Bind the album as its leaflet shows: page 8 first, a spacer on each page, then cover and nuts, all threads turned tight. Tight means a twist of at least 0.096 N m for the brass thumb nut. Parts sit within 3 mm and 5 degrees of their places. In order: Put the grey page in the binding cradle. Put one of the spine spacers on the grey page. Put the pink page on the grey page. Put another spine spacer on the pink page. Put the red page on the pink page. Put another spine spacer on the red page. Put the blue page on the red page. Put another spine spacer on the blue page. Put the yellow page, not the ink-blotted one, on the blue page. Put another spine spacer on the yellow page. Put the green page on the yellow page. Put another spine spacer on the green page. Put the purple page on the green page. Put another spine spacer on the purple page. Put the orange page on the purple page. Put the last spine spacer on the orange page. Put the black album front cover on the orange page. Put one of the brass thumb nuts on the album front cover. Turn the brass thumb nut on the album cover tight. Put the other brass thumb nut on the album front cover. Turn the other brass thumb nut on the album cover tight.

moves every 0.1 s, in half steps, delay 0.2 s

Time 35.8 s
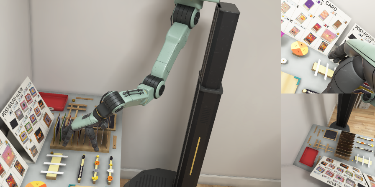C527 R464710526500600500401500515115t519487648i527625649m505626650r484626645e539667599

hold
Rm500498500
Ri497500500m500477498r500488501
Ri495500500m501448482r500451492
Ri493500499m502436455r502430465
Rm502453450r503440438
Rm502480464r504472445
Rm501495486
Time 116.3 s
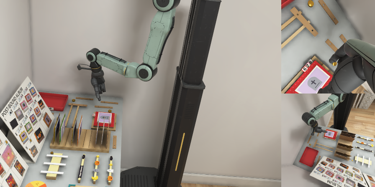C527 R467733680528576441503561580074t520494649i519623649m508552590r487548580e533671656

hold
R502502500t500507501i500498501
R503504505504500501500t500511501i500494501
R504508509507500504500t500513501i500491502
R505514514509498506500t500512500i500491500
R508518518513498507500t500511500i500494499
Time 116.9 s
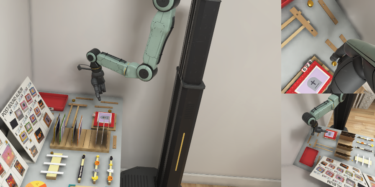C527 R467734681527577443502559581070t520496649i520618650m508552590r487548580e534671656

R511520521517498506500t500510499
R511522523520498509500t500510493i500495499
R512526528522498512500t501511486i500493500
R515530529524498512500t502510482i500490495
R515530531524498512500t501506488i500490490
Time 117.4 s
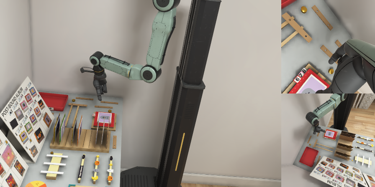C527 R469740687522587455496547588046t520514645i520607650m508552590r487548580e542671652

R513530530526498513500t501506493i501490485
R513530528526498513500t500507498i502491485
R513530528524498512500t500510499i502491491
R513530528523498514500t500506500i502491496
R514528526523498514500t500504500i501490499
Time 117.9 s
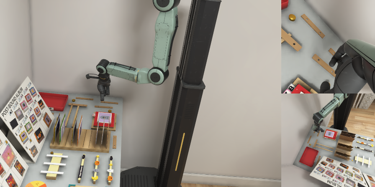C527 R472748697513596476490525596025t522527629i522590632m508552590r487548580e551671648

R512526526520498511500i501494500
R511524523516498508500i500496500
R510520519515500508500i500498500
R509516515513500507500t500502500
R506512510509500504500t500500499i500498499
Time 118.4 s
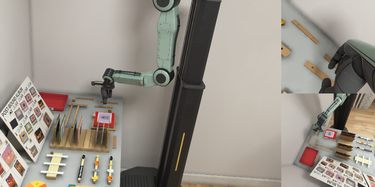C527 R475756705503600495487505599014t522532629i523579631m508552590r487548580e557670646

R504508507505500503500i500499500
Rt500500499
R500502500t501503499i501497499m500500498r500500498
Rt501505499i501495498m500499496r500500496
Rt500501501i500501500m500501500r500500501
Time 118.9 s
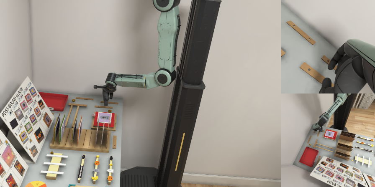C527 R476758707500600500486500599012t522534628i523577630m508552589r487548579e558670645

R500504500500502500500m500501502r500500502
R496516501500506500500
R494526500500508500500m500500501
R494528500500508500500
R496528501
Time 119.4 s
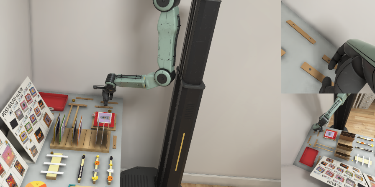C527 R475761707500600500490500600011t522535629i524578630m508553590r487548580e556671646

R498522501500502500500
R500516500
hold
hold
Rt500501500i500500501
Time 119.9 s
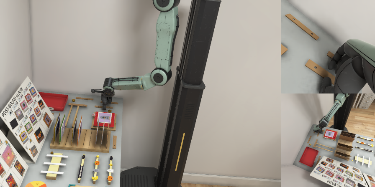C527 R475767707500600500493500600011t522535629i524578630m508553590r487548580e553671648

Rt500505500i500496501
hold
Ri500495500
Ri501495500
Ri501495500
Rt500498499i500499499
